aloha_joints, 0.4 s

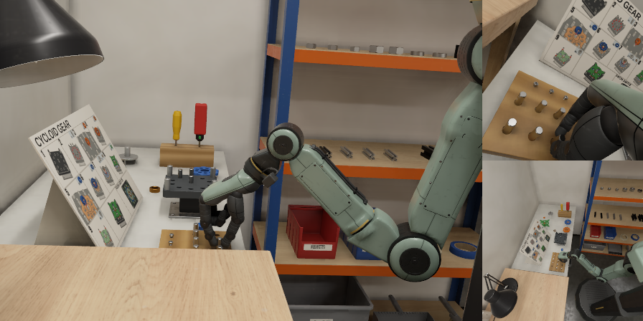R joints -59 7 125 1 -95 0, 315 428 42, 0 0 -100, 51 86 0, 0, tips 19 42 148, 22 67 150, 8 52 86, -13 49 77. Torso joints 538. Base. Camera -629 715 487, 91 -31 -26, -31 -95 7
[-1.024, 0.115, 2.184, 0.011, -1.653, -0.008, 0.00, 0.019, 0.042, 0.148, 0.022, 0.067, 0.150, 0.008, 0.052, 0.086, -0.013, 0.049, 0.077, 0.538, 0.000, 0.000, 0.000]

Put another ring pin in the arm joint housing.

[-1.012, 0.155, 2.200, 0.018, -1.710, -0.016, 0.00, 0.021, 0.055, 0.144, 0.024, 0.054, 0.146, 0.008, 0.053, 0.080, -0.013, 0.049, 0.072, 0.538, 0.000, 0.000, 0.000]
